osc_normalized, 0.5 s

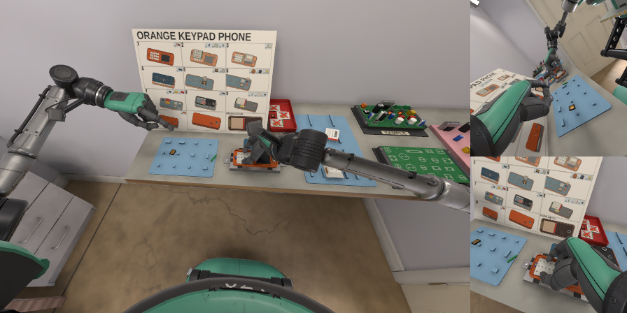R 437 5 30, 0 51 -86, 100 -2 -2, 13, tips 15 27 124, 15 67 125, 7 43 70, -10 41 62, -21 39 56. L 482 279 73, 2 -41 -91, 1 91 -41, 0, tips 33 -78 95, 29 -110 122, 6 -40 64, -9 -38 59, -22 -38 55. Base. Head 5 46. Camera 133 7 431, 59 6 -80, 8 -100 -1

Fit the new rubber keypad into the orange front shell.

[0.015, -0.003, -0.004, 0.000, 0.000, 0.000, 0.78, 0.000, 0.000, 0.000, 0.000, 0.000, 0.000, 0.000, 0.000, 0.000, 0.000, 0.000, 0.000, 0.000, 0.000, 0.000, 0.000, 0.000, 0.000, 0.000, 0.000, 0.000, 1.00, 0.000, 0.000, 0.000, 0.000, 0.000, 0.000, 0.000, 0.000, 0.000, 0.000, 0.000, 0.000, 0.000, 0.000, 0.000, 0.000, 0.000, 0.000, 0.000, 0.000]
